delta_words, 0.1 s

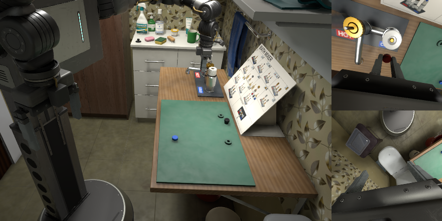R -229 350 417, 0 100 0, 44 0 90, 110. L 213 541 1152, 0 100 -1, 2 -1 -100, 23. Base. Camera 1561, 2 58 82, 100 -4 0

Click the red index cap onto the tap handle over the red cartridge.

R right 0 L right 10 up 15 away 56 tipaway 1 close 9 B500500500
